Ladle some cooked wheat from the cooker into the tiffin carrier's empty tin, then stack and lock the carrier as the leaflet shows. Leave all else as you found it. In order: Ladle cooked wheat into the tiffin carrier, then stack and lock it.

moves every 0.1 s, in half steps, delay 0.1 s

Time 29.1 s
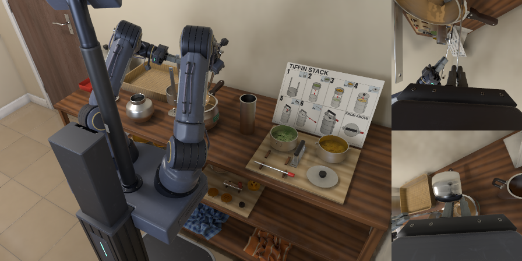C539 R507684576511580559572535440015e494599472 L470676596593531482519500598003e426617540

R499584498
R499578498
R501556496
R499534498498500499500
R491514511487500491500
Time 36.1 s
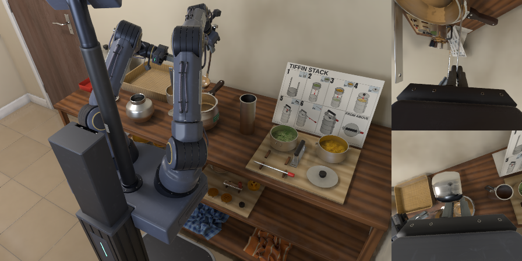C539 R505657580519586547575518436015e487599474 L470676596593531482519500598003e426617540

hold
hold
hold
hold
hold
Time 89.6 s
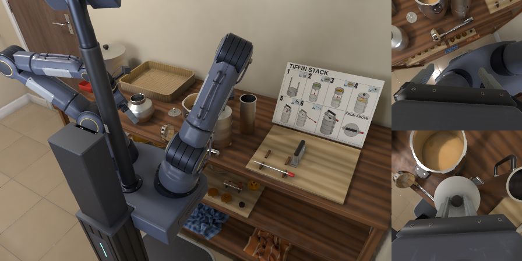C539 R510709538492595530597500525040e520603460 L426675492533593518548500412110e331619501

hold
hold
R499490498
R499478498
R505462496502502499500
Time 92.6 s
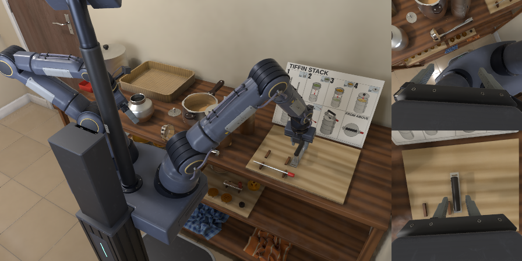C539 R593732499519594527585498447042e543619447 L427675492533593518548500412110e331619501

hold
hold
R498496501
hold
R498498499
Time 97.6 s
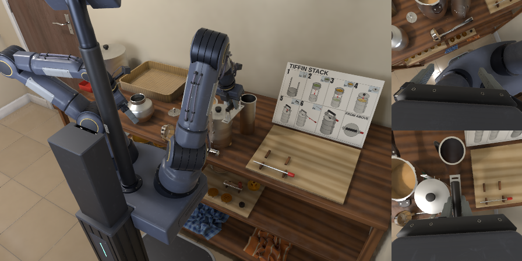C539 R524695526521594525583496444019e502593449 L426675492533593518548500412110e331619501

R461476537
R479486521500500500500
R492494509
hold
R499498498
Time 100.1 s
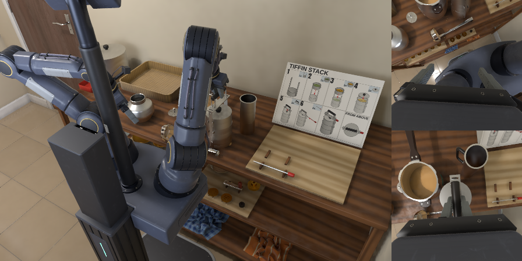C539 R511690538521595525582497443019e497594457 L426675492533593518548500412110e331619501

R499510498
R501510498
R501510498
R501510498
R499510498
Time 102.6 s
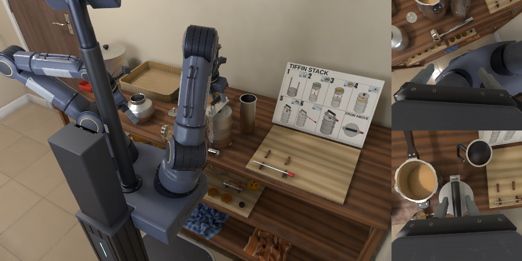C539 R511694539521595525582497443042e497594459 L426675492533593518548500412110e331619501

R534456467502518501500
R552478451501528502500
R571500437500538500500
R579518428500544500500
R580532426500548500500
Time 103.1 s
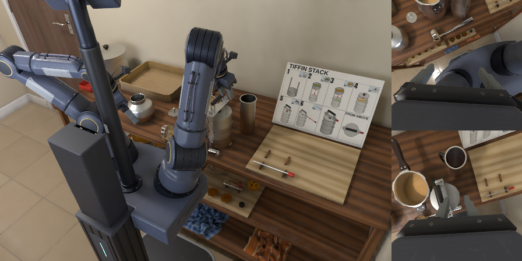C539 R522686528525595521568498427036e499592448 L426675492533593518548500412110e331619501

R577542429501548502500
R571550431501546502500
R570556433500544500500
R568562436500544500500
R565566437500544500500
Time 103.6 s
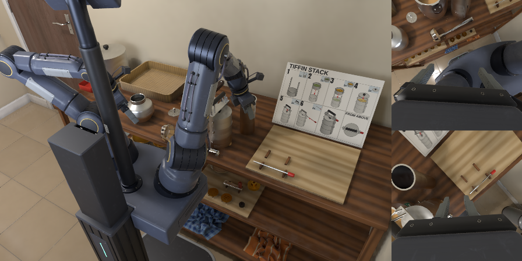C539 R541697510530595510534499406036e502593447 L426675492533593518548500412110e331619501

R563566437502542499500
R563566439502542499500
R563568437501544502500
R561568440501542502500
R563570437502544499500
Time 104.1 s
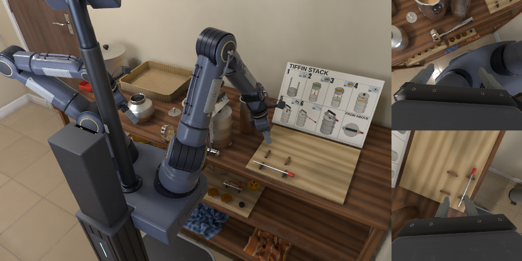C539 R558716493531595498493500400036e509599461 L426675492533593518548500412110e331619501

R559566440502542499500
R553558447500538500500
R545548455500532500500
R532534467502522499500
R517520480502512499500
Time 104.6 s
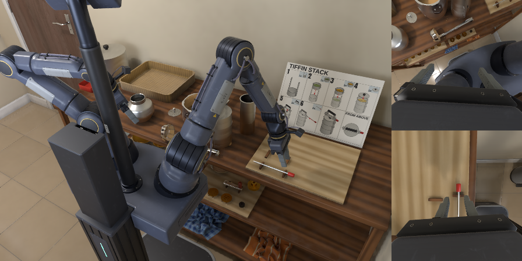C539 R575735476527595486453500412036e523611472 L426675492533593518548500412110e331619501

R507508489500506500500
hold
hold
hold
hold
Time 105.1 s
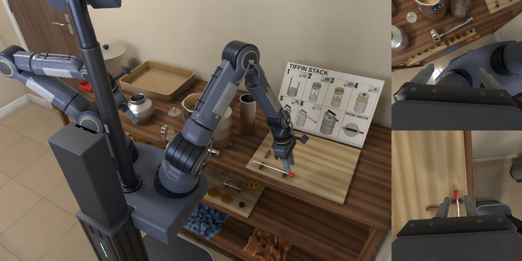C539 R578738473526595484447500415036e526613473 L426675492533593518548500412110e331619501

hold
R498498501
hold
R498498499
hold
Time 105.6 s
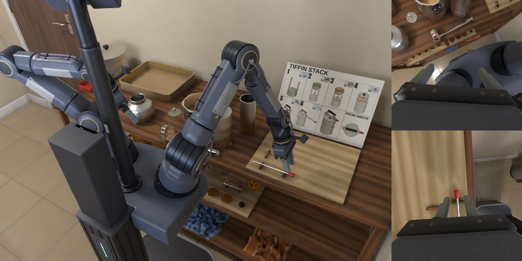C539 R578738474526595484448500415036e526613473 L426675492533593518548500412110e331619501

hold
R501510498
R505522496
R510534493
R512540492
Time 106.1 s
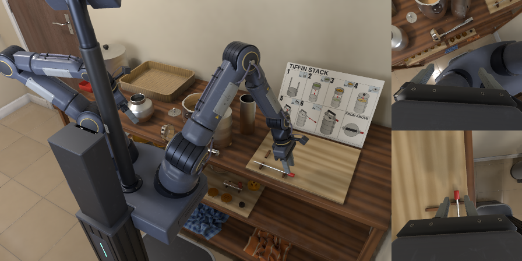C539 R578740473526595484448500415036e527615474 L426675492533593518548500412110e331619501

R508536493
R505524494
R503512495
hold
hold
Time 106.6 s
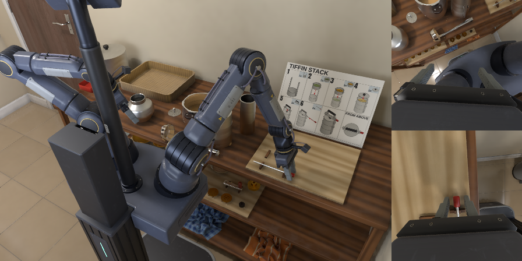C539 R580748472526595484448500415036e532622477 L426675492533593518548500412110e331619501

R498498501500500500464
hold
hold
R499498498
hold
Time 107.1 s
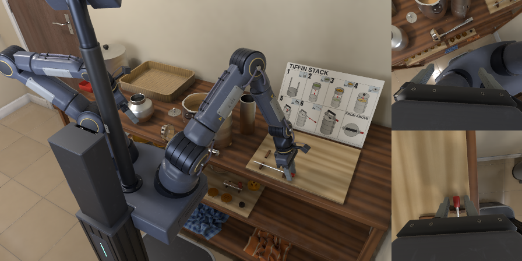C539 R580749472526595484448500415036e532622477 L426675492533593518548500412110e331619501

hold
hold
hold
hold
hold
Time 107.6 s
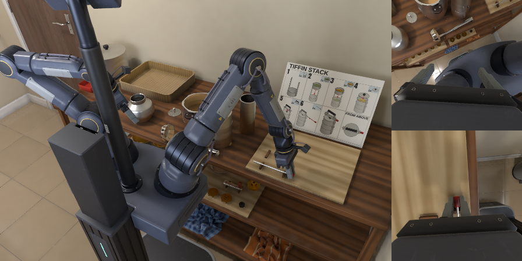C539 R580748472526595484448500415014e532622477 L426675492533593518548500412110e331619501

R499488498
R500476500
R498458507500496500500
R498446520500492500500
R497444545500486500500
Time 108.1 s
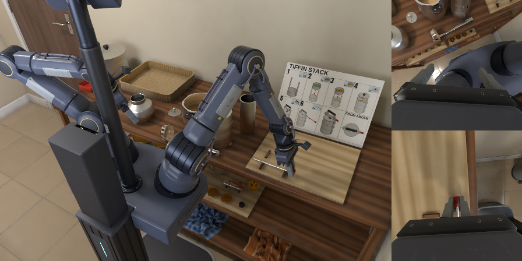C539 R581744473526595485449500414014e530618475 L427675492533593518548500412110e331619501

R497452568500478500500
R498454584500472500500
R498452590500470500500
R495450595500468500500
R495452595500468500500
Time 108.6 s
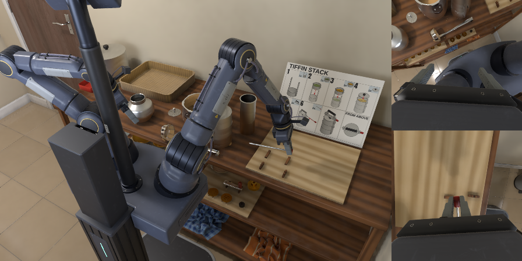C539 R580730492529595490468500405014e523611473 L426675492533593518548500412110e331619501

R497452593500468500500
R497452593502470499500
R495452595502470499500e501504504
R495452593500468500500
R496452591500468500500
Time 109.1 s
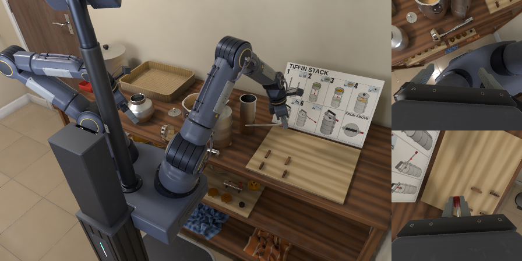C539 R580717518530595499497500400014e521611474 L426675492533593518548500412110e331619501

R497452593502470499500
R493456594502468499500
R485458596500466500500
R476462595500466500500
R470468595502464499500
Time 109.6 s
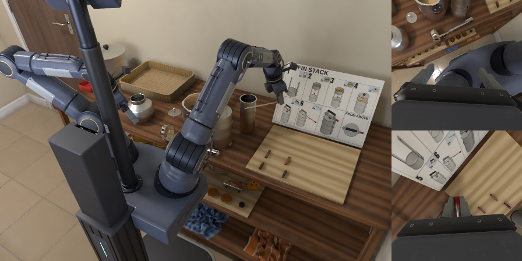C539 R579706542529595508525500403014e522616480 L426675492533593518548500412110e331619501

R461476591502464499500
R453486587502464499500
R444494586501464498500
R436500580499464498500
R428508574500466500500
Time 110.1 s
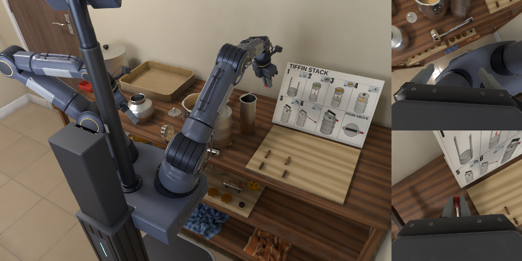C539 R567699570525595518559500419014e521625491 L426675492533593518548500412110e331619501

R426514566502468501500
R431518554502470499500
R441518541500476500500
R456514528500484500500
R475508514500490500500
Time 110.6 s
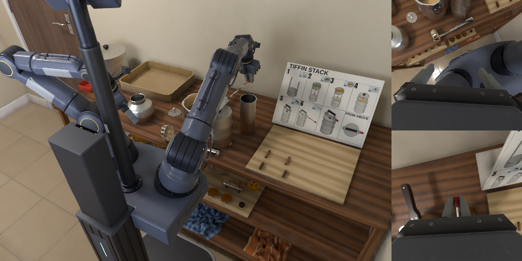C539 R551703587519595524578500438014e515633500 L426675492533593518548500412110e331619501

R489502503
hold
hold
hold
hold
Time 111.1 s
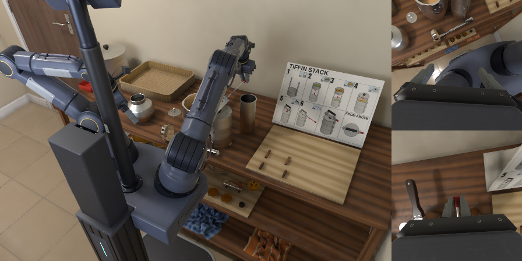C539 R546705590518595525582500443014e514634501 L426675492533593518548500412110e331619501

hold
hold
hold
hold
R501498496
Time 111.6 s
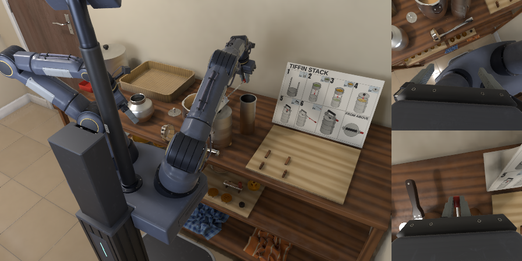C539 R546705590518595525582500443014e514634501 L426675492533593518548500412110e331619501

hold
hold
R501498498
hold
R499498496
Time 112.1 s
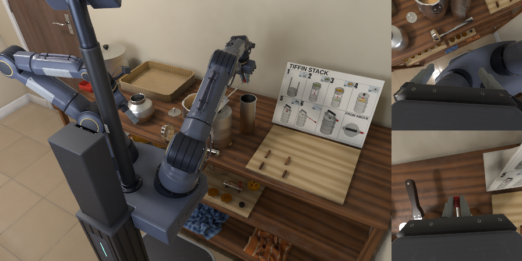C539 R546705590518595525582500443014e514634501 L426675492533593518548500412110e331619501

R495498491501500502500
R493498485
R492498481
R490500480
R490498482
